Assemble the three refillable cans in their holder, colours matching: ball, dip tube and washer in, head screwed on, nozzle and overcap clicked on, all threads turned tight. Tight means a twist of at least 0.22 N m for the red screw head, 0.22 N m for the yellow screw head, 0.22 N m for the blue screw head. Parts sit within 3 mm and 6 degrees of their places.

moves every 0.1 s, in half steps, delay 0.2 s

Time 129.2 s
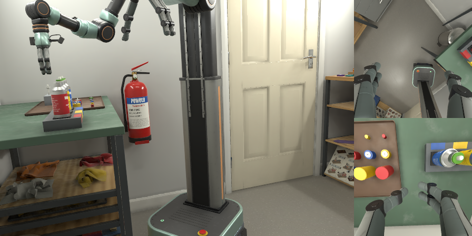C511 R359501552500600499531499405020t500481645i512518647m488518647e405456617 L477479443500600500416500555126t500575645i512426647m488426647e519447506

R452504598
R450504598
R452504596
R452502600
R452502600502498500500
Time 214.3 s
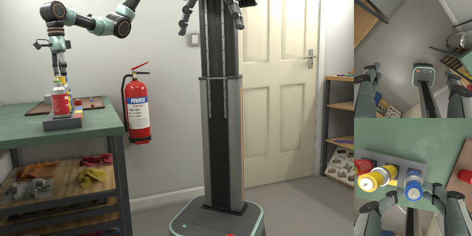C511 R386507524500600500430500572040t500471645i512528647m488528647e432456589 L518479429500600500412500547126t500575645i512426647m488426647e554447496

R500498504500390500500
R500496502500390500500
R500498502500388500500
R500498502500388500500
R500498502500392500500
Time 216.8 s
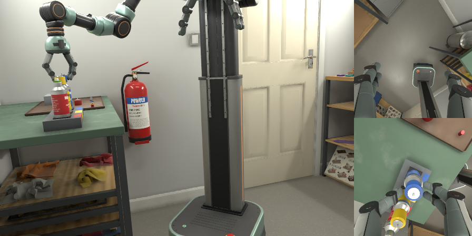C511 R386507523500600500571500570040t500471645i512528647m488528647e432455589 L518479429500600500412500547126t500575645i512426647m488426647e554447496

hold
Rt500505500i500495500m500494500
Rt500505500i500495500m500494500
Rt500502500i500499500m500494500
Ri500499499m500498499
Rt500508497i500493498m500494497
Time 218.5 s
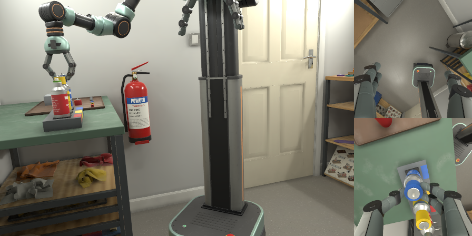C511 R385507523500600500599500488026t500478645i512522646m488520646e432455588 L518479429500600500412500547126t500575645i512426647m488426647e554447496

R500496504500604500500
R500498504500604500500
R502498504500606500500
R504496504500604500500
R504496504500604500500
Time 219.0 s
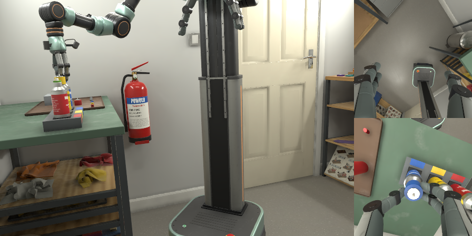C511 R385507524500600500538500407026t500478645i512522646m488520646e431455589 L518479429500600500412500547126t500575645i512426647m488426647e554447496

R504496502500606502500
R504496502500606502500
R504498502498604500500
R504498504498604500500
R504496504500604500500
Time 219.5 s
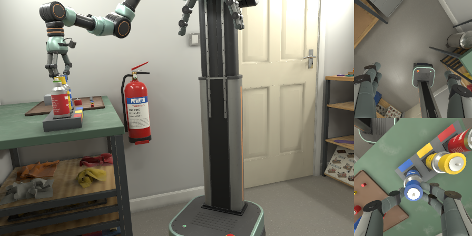C511 R386507524500600500453500412026t500478645i512522646m488520646e432455589 L518479429500600500412500547126t500575645i512426647m488426647e554447496

R504496502500602500500
R504496500500604500500
R504496500498604500500
R504496500498604502500
R504498502500602502500
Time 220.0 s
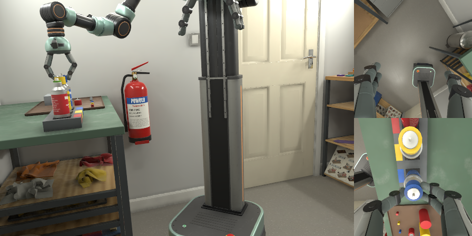C511 R386507524500600500401500490026t500478645i512522646m488520646e432456590 L518479429500600500412500547126t500575645i512426647m488426647e554447496

R504498500500602500500
R504496500500604500500
R502496500500602500500
R502496500500604500500
R502496500498604500500
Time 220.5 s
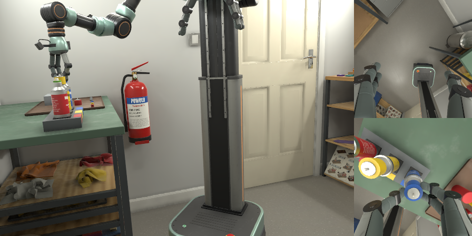C511 R386507524500600500435500576026t500478645i512522646m488520646e432456589 L518479429500600500412500547126t500575645i512426647m488426647e554447496

R502496500498604502500
R502496500500604500500
R502496500500580500500
R502496500500540500500
R502498502500512500500
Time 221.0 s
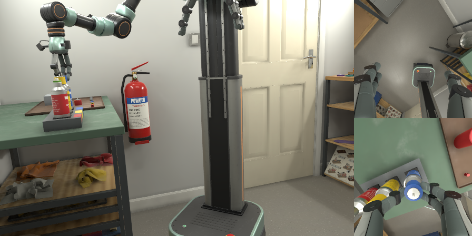C511 R386507523500600500524500597026t500478645i512522646m488520646e432456588 L518479429500600500412500547126t500575645i512426647m488426647e554447496

hold
R502496502
hold
R502496502500498500500t500510497i500493498m500493498
R502496502500494500500t500501500i500499500m500499500
R502496502500492500500t500498500i500501500m500501500
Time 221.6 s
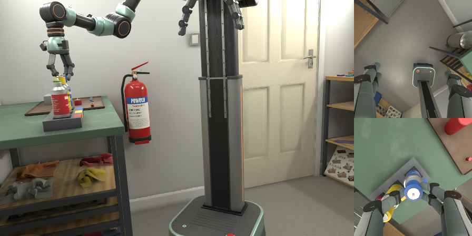C511 R386507523500600500534500594026t500478645i512522646m488520646e432455588 L518479429500600500412500547126t500575645i512426647m488426647e554447496

R502496502500490502500t500497500i500502500m500503500
R504498502500468502500t500497500i500504500m500504500
R504498502500428500500t500496500i500505500m500506500
R502498504500400500500
R502498504500392500500i500501500
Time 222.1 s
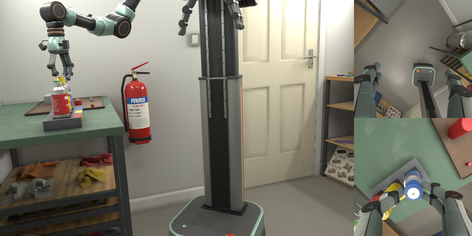C511 R386507523499600500514500599034t500474645i512526647m488524647e432456588 L518479429500600500412500547126t500575645i512426647m488426647e554447496

R502498504500390500500
R502498504500390500500
R502498504500390500500
R502496504500390500500
R500496504500390500500
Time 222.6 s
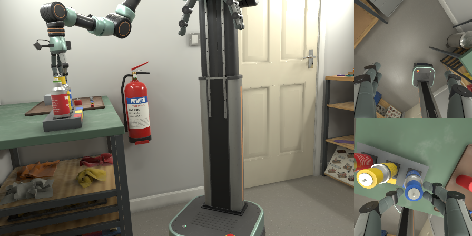C511 R386507524499600500423500564040t500471646i512528647m488528647e432456589 L518479429500600500412500547126t500575645i512426647m488426647e554447496

R500498502500390500500
R500498502502392500500
R502498502502392500500
R502498502500390500500
R500498502500388500500
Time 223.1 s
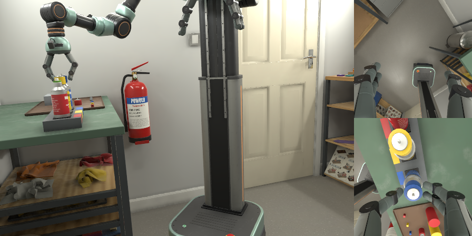C511 R386507524500600500409500459040t500471646i512528647m488528647e432456589 L518479429500600500412500547126t500575645i512426647m488426647e554447496

R500496500500390500500
R500496500500392500500
R502498500500390500500
R500498500500390500500
R502498500500390500500
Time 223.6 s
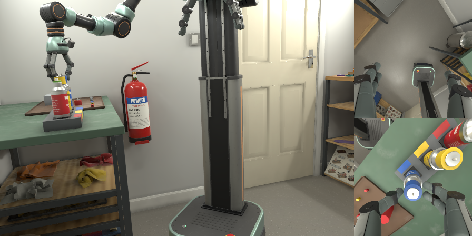C511 R385507524500600500479500402040t500471646i512528647m488528647e432455589 L518479429500600500412500547126t500575645i512426647m488426647e554447496

R502496500500390500500
R502498500500392500500
R502498500500388500500
R504498500500392500500
R504498500500392502500
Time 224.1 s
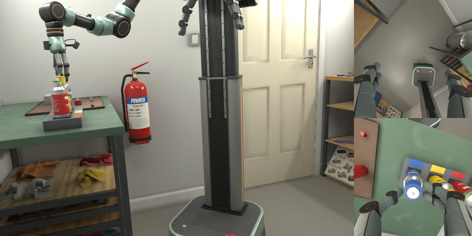C511 R385507523500600500573500432040t500471646i512528647m488528647e431455589 L518479429500600500412500547126t500575645i512426647m488426647e554447496

R504498500500392502500
R504496502502390500500
R504496502502392500500
R504498502500390500500
R504498502500412500500
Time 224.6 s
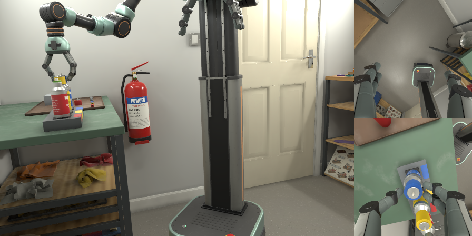C511 R386507523500600500597500526040t500471646i512528647m488528647e432455588 L518479429500600500412500547126t500575645i512426647m488426647e554447496

R502498502500456500500
hold
hold
Rt500504500i500496500m500495500
Rt500505500i500495500
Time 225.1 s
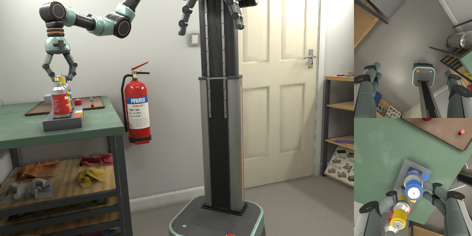C511 R386507523500600500572500569040t500471646i512528647m488528647e432455588 L518479429500600500412500547126t500575645i512426647m488426647e554447496

Rt500505500i500495500m500495500
Rt500505500i500495500m500495500
Rt500501500i500500499m500495500
Rm500495500
Rt500506498i500495498m500496498
Rt500517494i500486497m500489496
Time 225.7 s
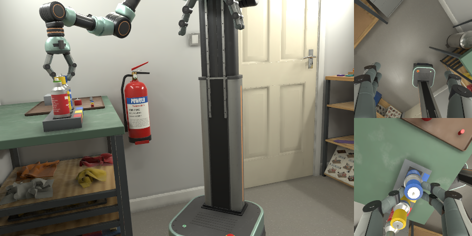C511 R386507523500600500572500569030t500475646i512525646m488521647e432455588 L518479429500600500412500547126t500575645i512426647m488426647e554447496

R502498502500508500500t500519493i500485496m500488495
R502496502500544500500t500520492i500484496m500486495
R500496502498582502500t500521492i500483495m500485495
R500496502498600502500
R500496502500604500500
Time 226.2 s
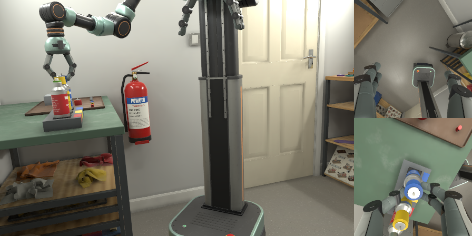C511 R386507523500600500586500551026t500478645i512523646m488520646e432455588 L518479429500600500412500547126t500575645i512426647m488426647e554447496

R500496502500606500500
R500496502500602500500
R500496504498604500500
R500496504498606502500
R502498504500604502500
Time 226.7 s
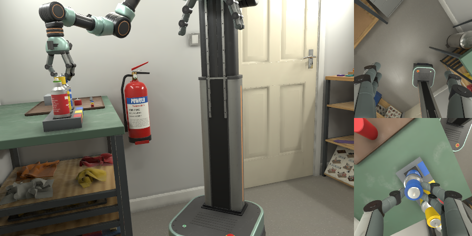C511 R385507523500600500591500458026t500479645i512523646m488520646e431455588 L518479429500600500412500547126t500575645i512426647m488426647e554447496

R504498504500606500500
R504496504500604500500
R502496504500606500500
R502496504500604500500t500521491i500481494m500484494
R504496504500598500500t500524489i500479492m500482493
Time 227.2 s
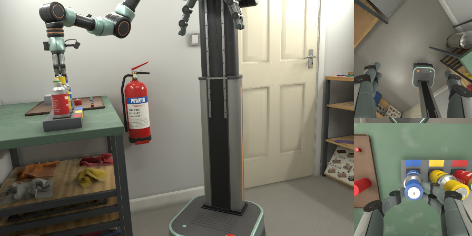C511 R385508524500600500516500401026t500478645i512523646m488520646e432455589 L518479429500600500412500547126t500575645i512426647m488426647e554447496

R504496502500562502500t500527487i500477491m500480492
Rt500528487i500476491
R502496502500506500500
Ri500476491
hold
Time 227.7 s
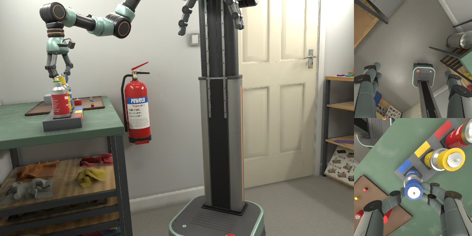C511 R385508524500600500462500408024t500479645i512523646m488518646e432455589 L518479429500600500412500547126t500575645i512426647m488426647e554447496

hold
hold
R504494502t500521491i500481494m500486495
Rt500507498i500493499m500495499
R502492502t500499500i500501500m500501500
R502488502t500498500i500502500m500502500
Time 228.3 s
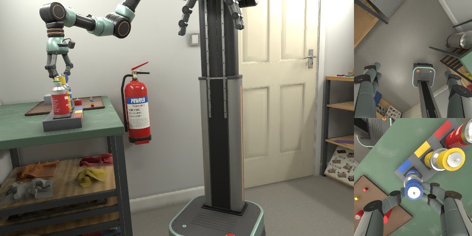C511 R385508524500600500462500408026t500478645i512524647m488519646e432455590 L518479429500600500412500547126t500575645i512426647m488426647e554447496

R504464500t500498500i500503500m500503500
R502442504500500500500t500497500i500503500m500504500
R496442524498492500500t500491500i500508500m500511501
R490456549498482500500i500505500m500510500
R482484576498478498500
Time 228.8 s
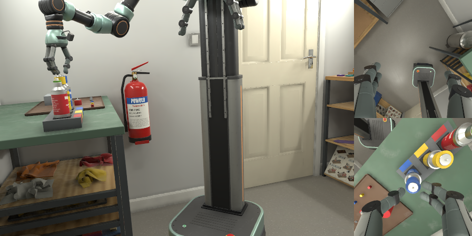C511 R385498526499600499463499407036t500473645i512528647m488524646e428453592 L518480429500600500412500547126t500575645i512426647m488426647e554447496

R476508596500476498500
R476522602502478500500m500502500
R478528600502478500500
R478532600502478498500
R478532598502480498500
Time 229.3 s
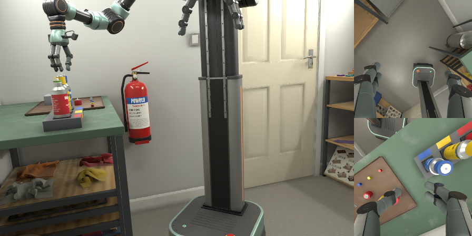C511 R379500550500600500484500401047t500467645i512532647m488532646e420444619 L518479430500600500412500547126t500575645i512426647m488426647e554447496

R478532600502480500500
R480532600502480500500
R480534602502482498500
R480532600502482498500
R482532600502482500500
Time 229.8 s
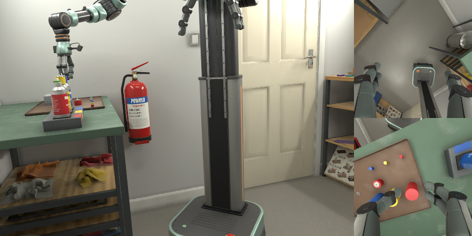C511 R372511580502600502504502400048t500467645i512532647m488532646e414424638 L518479430500600500412500547126t500575645i512426647m488426647e554447496

R482532600502480500500
R484534598502480500500
R486538593500482500500
R491546583496482502500
R497548560494482504500
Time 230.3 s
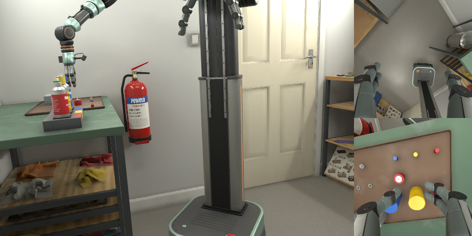C511 R367522605502600502522502403048t500467645i512532647m488532646e412411644 L518479429500600500412500547126t500575645i512426647m488426647e554447495

R501542534496488504500
R503528510498496502500
R504514500
hold
hold
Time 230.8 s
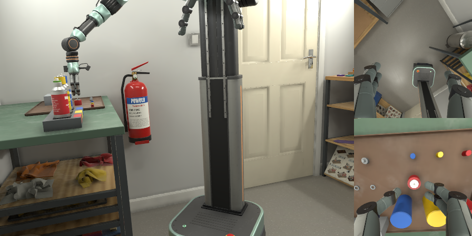C511 R367531611500600500529500404048t500467645i512532647m488532646e417421646 L518479430500600500412500547126t500575645i512426647m488426647e554447495

hold
R502520504
R502544504
R504550500
R504540498
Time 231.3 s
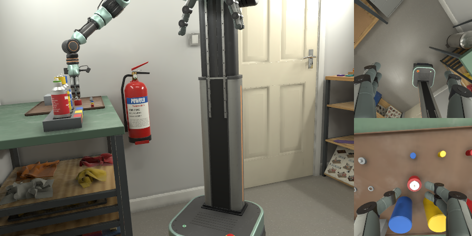C511 R367536612500600500529500404048t500467645i512532647m488532646e421428645 L518479430500600500412500547126t500575645i512426647m488426647e554447495

R504520500
R504504502
hold
hold
Rt500504500i500495500m500496500
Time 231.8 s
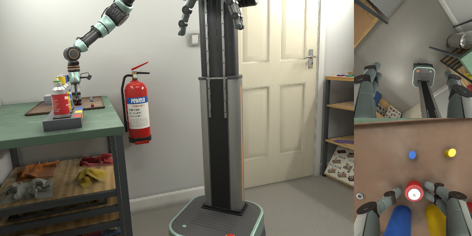C511 R367542612500600500529500404048t500467645i512532647m488532646e423435641 L518479429500600500412500547126t500575645i512426647m488426647e554447495

Rt500505500
Rt500505500i500494500m500496500
Rt500505500i500494500m500496500
Rt500505500i500494500m500496500
Rt500505500i500494500m500496500
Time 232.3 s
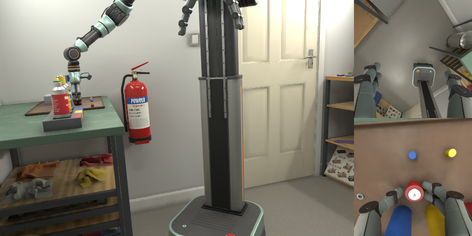C511 R367542612500600500529500404037t500472645i512525647m488528646e423435641 L518479429500600500412500547126t500575645i512426647m488426647e554447495

Rt500505500i500494499m500496500
Rt500499500i500499499m500496500
Rt500499500m500496501
R502498500t500505499i500496499m500499500
Rt500514496i500490498m500494498
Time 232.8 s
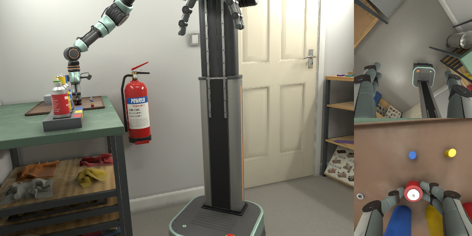C511 R367541612499600500529500404031t500474646i512522646m488523647e423435641 L518479429500600500412500547126t500575645i512426647m488426647e554447495

Rt500517495i500488497m500492497
R502494502t500515495m500491497
R502476502i500488496m500490497
R502454498500498500500
R508438475502486498500
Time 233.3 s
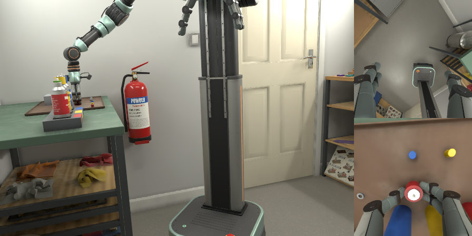C511 R367538612499600500529500404027t500477645i512521647m488523646e423433643 L518479429500600500412500547126t500575645i512426647m488426647e554447495

R514430449504474498500
R518436428502470498500
R521446414500472498500
R523452408500474498500
R526452404498474500500
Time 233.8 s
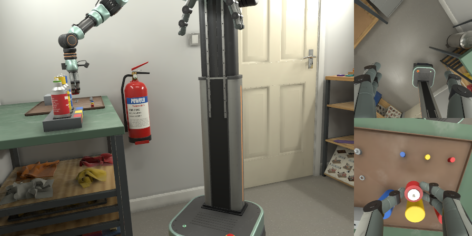C511 R370524597501600502548501412027t500477645i512521647m488523646e416421644 L518479429500600500412500547126t500575645i512426647m488426647e554447495

R526454406498474500500
R527456410498474500500
R528454405498474500500
R528454405498476500500
R528454405498476500500
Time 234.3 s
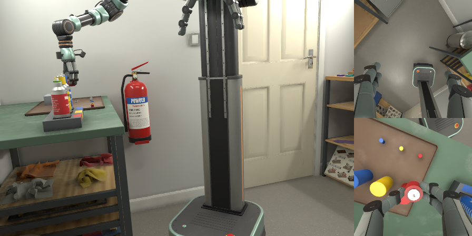C511 R376512571501600501568500427027t500477645i512521647m488523646e417432635 L518479430500600500412500547126t500575645i512426647m488426647e554447496

R528456405498476500500
R528456405496478500500
R529456407496478502500
R530456405498478502500
R529460407498478500500
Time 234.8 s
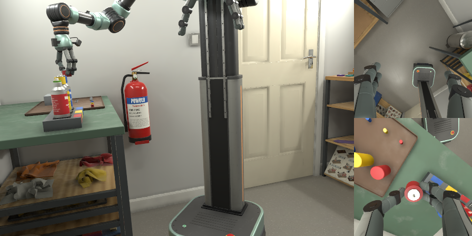C511 R383499542500600498584499445027t500477645i512521647m488523646e422447615 L518479429500600500412500547126t500575645i512426647m488426647e554447496

R528466401498478500500
R528474401498478502500
R530482399500478502500
R530490399500478502500
R530494397500476500500
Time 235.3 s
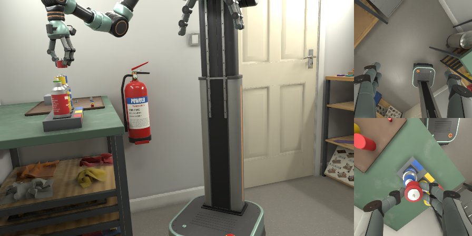C511 R389493518500600497592499462027t500477645i512521647m488523646e431454585 L518479429500600500412500547126t500575645i512426647m488426647e554447496

R528496399502476500500
R528500399502476502500t500515495i500487496m500489497
R526508404500476502500t500517494i500485495m500488496
R524522420500474502500t500518493i500484494m500486495
R518534446502478502500t500519492i500483494
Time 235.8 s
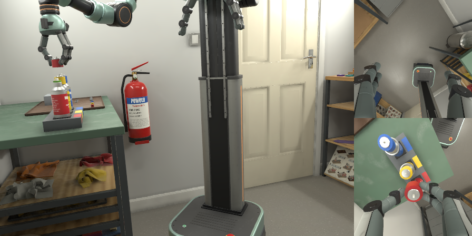C511 R397494487501600499599499486027t500478645i512521647m488522646e439445556 L518480429500600500412500547126t500575645i512426647m488426647e554447496

R508536475500488502500
R502528496t500519493
R500516504t500516494i500485495m500488496
Rt500513495i500488496m500491497
hold
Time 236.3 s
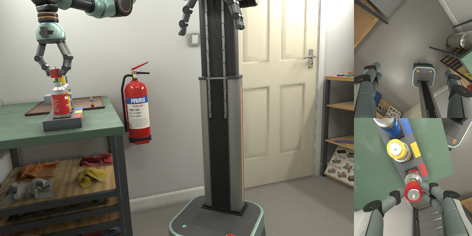C511 R398502481500600500600500494027t500478645i512521646m488522646e441440549 L518479429500600500412500547126t500575645i512426647m488426647e554447496

hold
hold
hold
R502498506
R500498506
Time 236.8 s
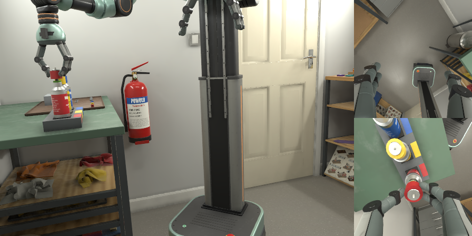C511 R398502481499600500600501494027t500477645i512521646m488522646e441440550 L518480429500600500412500547126t500575645i512426647m488426647e554447496

hold
hold
hold
R504502502500498500500
R504508504
R502518504
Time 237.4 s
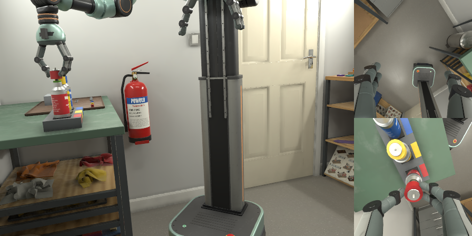C511 R398502482500600500600500494027t500477645i512521646m488522646e441440550 L518480429500600500412500547126t500575645i512426647m488426647e554447496

R502522504
R502514502
hold
Rt500515495i500487496m500490497
Rt500517495i500486496m500489497
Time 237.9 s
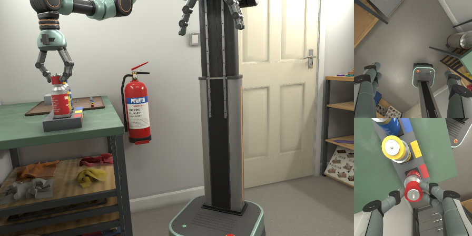C511 R398506482500600500600500495027t500477645i512521646m488522646e441440549 L518479429500600500412500547126t500575645i512426647m488426647e554447496

R502498502500508500500t500515495i500487496m500490497
R502498504500542500500t500516495i500486496m500489497
R502500504500580500500t500518493i500484494m500487496
R502500504500600500500t500513495i500488496m500491497
R502498504500604500500t500515495i500486496m500490497
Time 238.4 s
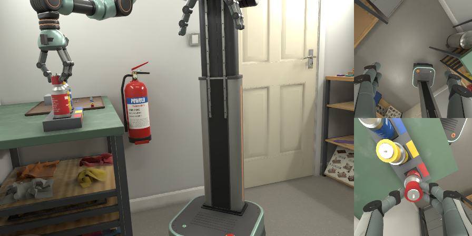C511 R398506482500600500590500456027t500477645i512520646m488522646e441440549 L518479429500600500412500547126t500575645i512426647m488426647e554447496

R502498502500602500500t500517494i500485495m500488496
R502500502498604500500t500516495i500486496m500489497
R502500502498602502500t500514496i500488497m500491498
R502498504500602500500t500515495i500487496m500490497
R502500504500600500500t500517494i500485495m500488496
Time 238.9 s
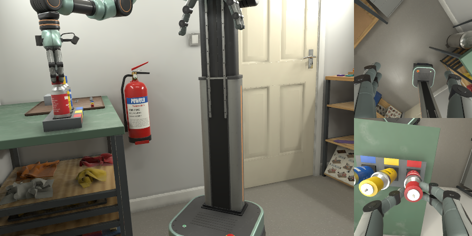C511 R398506482500600500524500403027t500477645i512521646m488522646e441440549 L518479429500600500412500547126t500575645i512426647m488426647e554447496

R500500502500604500500t500516495i500486496m500489497
R502500502500602500500t500513495i500488496m500491497
R500500502500604500500t500516495i500486496m500490497
R500498502500602500500t500518494i500485495m500488497
R500498504500604502500t500519493i500484494m500487496
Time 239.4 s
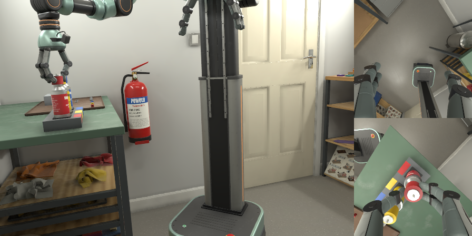C511 R399506481500600500435500424027t500477645i512520646m488522646e441440549 L518479429500600500412500547126t500575645i512426647m488426647e554447496

R500500504500604502500
R502500502498604500500t500514495i500488496m500491497
R502498504498602500500t500515495i500487496m500490497
R500498504500602500500t500517494i500485495m500488496
R500500502500600500500t500516495i500486496m500489497
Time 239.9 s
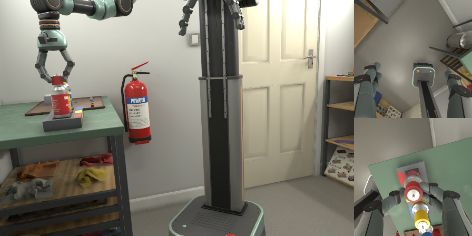C511 R399506481500600499401500510027t500477645i512520646m488522646e441440549 L518479429500600500412500547126t500575645i512426647m488426647e554447496

R500500502500602500500t500513495i500488496m500491497
R502498504500604500500t500514495i500487496
R502498504500602500500t500516494i500486495m500489496
R500500504500604500500t500515495i500487496m500490497
R500498504500602500500t500514496i500488496m500491498
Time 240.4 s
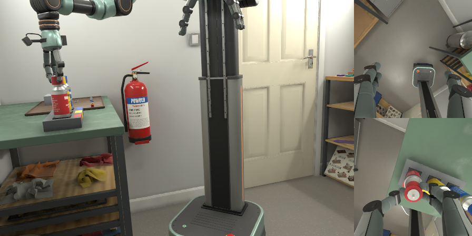C511 R398507481500600500459500591027t500477645i512520646m488522646e441440549 L518480429500600500412500547126t500575645i512426647m488426647e554447496

R502498504500604500500t500515495i500487496m500491497
R502498504500596500500t500514495i500488496
R502498504500560500500m500491497
R502498504500522500500
hold
